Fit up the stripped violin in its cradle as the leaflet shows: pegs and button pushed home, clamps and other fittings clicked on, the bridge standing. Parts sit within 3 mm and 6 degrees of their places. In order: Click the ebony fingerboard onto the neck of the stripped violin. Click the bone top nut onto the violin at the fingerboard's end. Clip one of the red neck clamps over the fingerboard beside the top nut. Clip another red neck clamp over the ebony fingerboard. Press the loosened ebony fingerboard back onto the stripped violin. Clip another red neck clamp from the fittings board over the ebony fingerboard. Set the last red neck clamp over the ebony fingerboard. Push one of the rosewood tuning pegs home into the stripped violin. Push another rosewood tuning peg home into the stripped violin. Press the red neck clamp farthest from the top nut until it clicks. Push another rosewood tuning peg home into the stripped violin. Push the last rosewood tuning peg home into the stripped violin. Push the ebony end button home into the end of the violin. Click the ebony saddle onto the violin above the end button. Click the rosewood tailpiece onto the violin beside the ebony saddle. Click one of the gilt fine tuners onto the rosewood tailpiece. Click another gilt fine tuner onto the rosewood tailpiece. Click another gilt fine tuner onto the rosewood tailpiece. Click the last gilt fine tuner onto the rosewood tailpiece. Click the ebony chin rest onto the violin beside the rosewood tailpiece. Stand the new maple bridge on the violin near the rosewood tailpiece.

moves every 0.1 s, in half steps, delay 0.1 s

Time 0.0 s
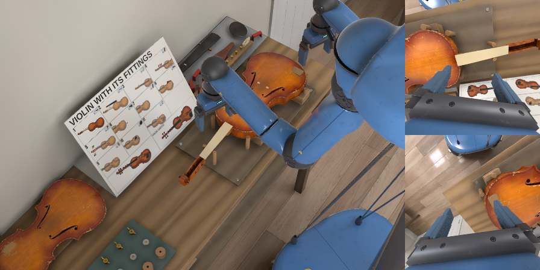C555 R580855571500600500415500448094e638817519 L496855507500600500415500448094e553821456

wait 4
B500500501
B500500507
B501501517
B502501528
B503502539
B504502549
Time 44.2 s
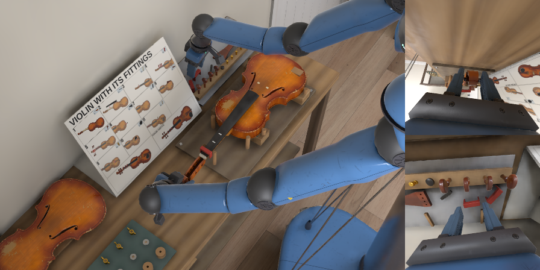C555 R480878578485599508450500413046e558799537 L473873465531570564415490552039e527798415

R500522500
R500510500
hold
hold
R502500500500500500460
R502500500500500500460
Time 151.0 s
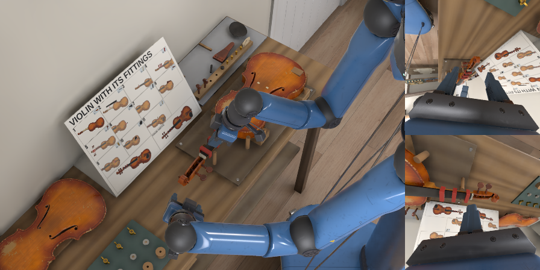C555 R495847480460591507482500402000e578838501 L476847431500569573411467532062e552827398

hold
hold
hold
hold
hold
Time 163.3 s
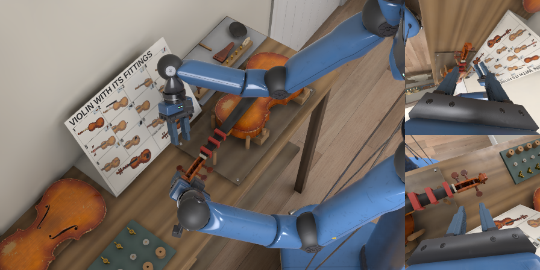C555 R471858492507585448425470441032e544821516 L477834440490567573418453532062e555829401

R516488576493462547500
R515488578493462547500
R515490578495462548500
R516490576495462548500
R516488574496462550500
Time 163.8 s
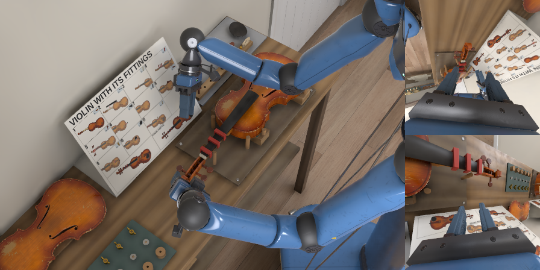C555 R475854514488580441472441424032e555828525 L477834440490567573418453532062e555829401

R516488573498462551500
R515488570498462551500
R513488570498464551500
R513490568500464551500
R515490568502464549500
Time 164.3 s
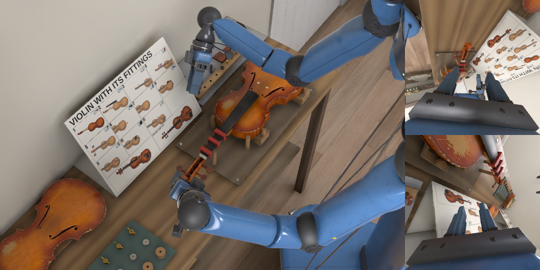C555 R479851534474569433529439426032e562830534 L477834440490567573418453532062e555829401

R516492573501462547500
R516498574496462542500
R512522564491468523500
R508548551489474504500
R507554528493484496500
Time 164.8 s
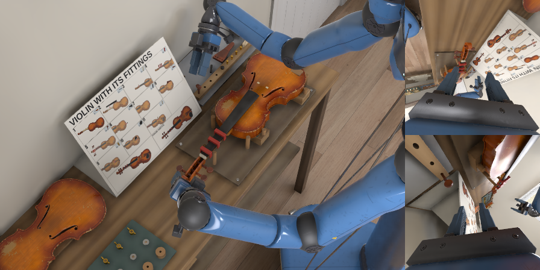C555 R483854552476557421569453445032e560824546 L477834440490567573418453532062e555829401

R502550509498494498500
R502534498
R502512498
hold
hold
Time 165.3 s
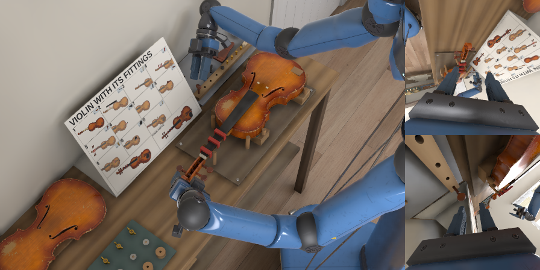C555 R484862555481555419571451450032e555818552 L477834440490567573418453532062e555829401

hold
hold
hold
hold
R500512500
R500526500
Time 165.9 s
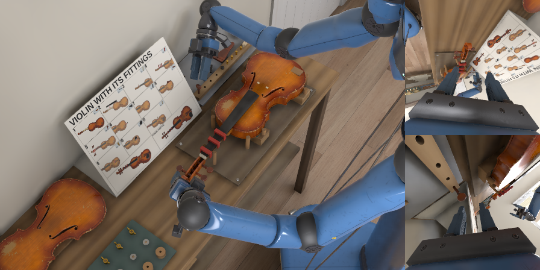C555 R484863555481555419571451450032e555818551 L477834440490567573418453532062e555829401

R498536500
R498540500
R500534500
R500522500
R502512498
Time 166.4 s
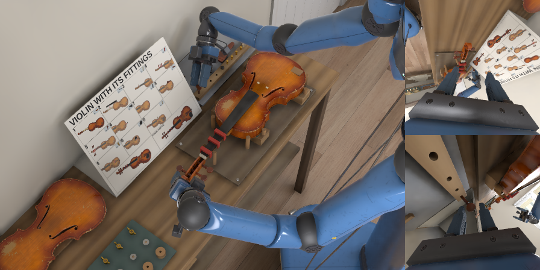C555 R483872555481555419571450450032e553815553 L477834440490567573418453532062e555829401

hold
hold
R500498502500500500468
hold
hold
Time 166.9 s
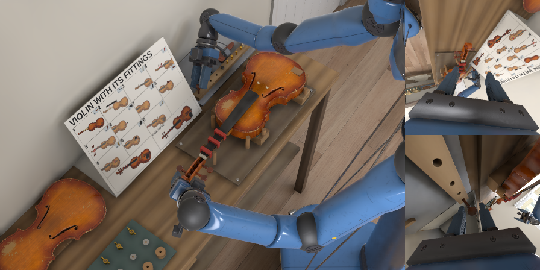C555 R484873555481555419571450450032e553815554 L477834440490567573418453532062e555829401

hold
hold
hold
hold
hold
R500482500
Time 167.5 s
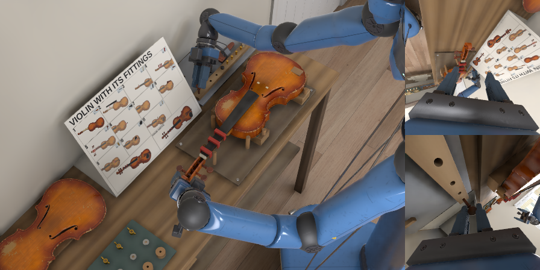C555 R484873555481555419571450450020e553815554 L477834440490567573418453532062e555829401

R500462500
R500440498
R499424496500502500500
R496428481504510501500
R492440466510518502500
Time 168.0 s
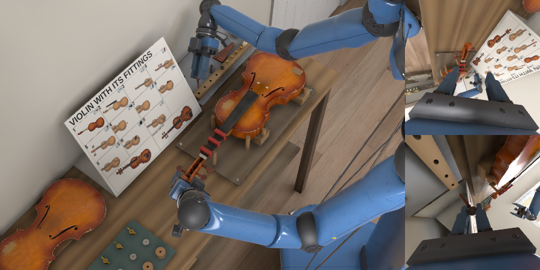C555 R483859554479556420570451448020e556819551 L477834440490567573418453532062e555829401

R492460449508526489500
R488484438504532470500
R485502434500534457500
R486510438498532451500
R485512440498532451500
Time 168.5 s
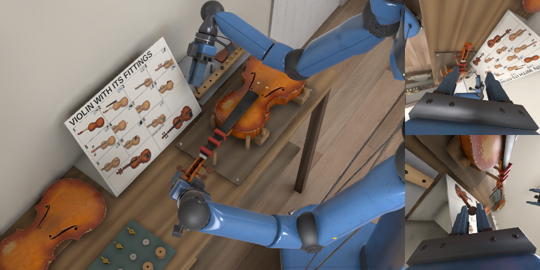C555 R480853539474567430540442430020e562828539 L477834440490567573418453532062e555829401

R486510438499534451500
R486510436500534449500
R486510434501534451500
R486512434501536451500
R485510434501536451500
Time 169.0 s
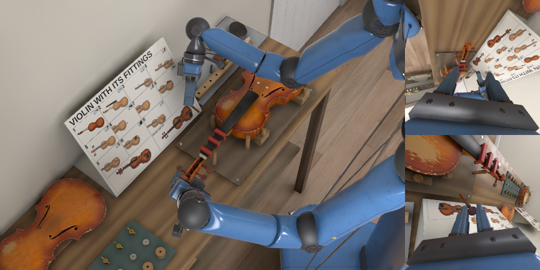C555 R476856522487576437486435425020e557828531 L477834440490567573418453532062e555829401

R485510434503536452500
R485508434503536452500
R486510434504534450500
R486510436504532450500
R486512438506532450500
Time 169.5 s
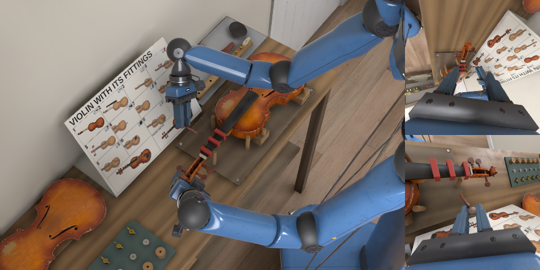C555 R472859503504581441436457436020e548823523 L477834440490567573418453532062e555829401

R487516440506532450500
R487524440505532452500
R485536440505532454500
R491540453505524466500
R498538477503512484500
